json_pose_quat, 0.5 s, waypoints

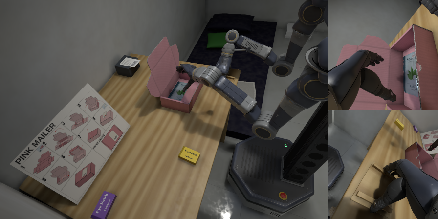R 395 -141 797, 2 2 -100, 11 99 2, 96, tips 15 -12 123, 21 102 125, 4 103 126, -12 100 122, -28 98 105. L 571 23 907, 61 4 -79, -39 88 -26, 96, tips 15 9 124, 21 -102 125, 4 -102 126, -12 -103 122, -28 -101 104. Base. Camera 272 753 1613, 34 -56 -76, -91 -38 -14
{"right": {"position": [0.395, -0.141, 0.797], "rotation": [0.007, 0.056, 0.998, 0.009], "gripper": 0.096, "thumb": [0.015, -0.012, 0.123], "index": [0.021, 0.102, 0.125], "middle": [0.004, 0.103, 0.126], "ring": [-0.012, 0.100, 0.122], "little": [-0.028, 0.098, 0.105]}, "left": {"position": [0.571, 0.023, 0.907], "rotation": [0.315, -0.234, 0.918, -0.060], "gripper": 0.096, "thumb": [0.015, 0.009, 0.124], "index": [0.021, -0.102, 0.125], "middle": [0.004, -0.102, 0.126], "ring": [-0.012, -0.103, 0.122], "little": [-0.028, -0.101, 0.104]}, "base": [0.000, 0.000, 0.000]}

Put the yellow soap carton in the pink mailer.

{"right": {"position": [0.394, -0.141, 0.793], "rotation": [0.005, 0.057, 0.998, 0.006], "gripper": 0.084, "thumb": [0.017, 0.004, 0.127], "index": [0.022, 0.096, 0.127], "middle": [0.003, 0.100, 0.126], "ring": [-0.012, 0.097, 0.122]}, "left": {"position": [0.499, 0.200, 0.883], "rotation": [0.153, -0.082, 0.984, -0.032], "thumb": [0.015, 0.012, 0.123], "index": [0.021, -0.106, 0.124], "middle": [0.004, -0.106, 0.126], "ring": [-0.012, -0.107, 0.122], "little": [-0.029, -0.104, 0.102]}}
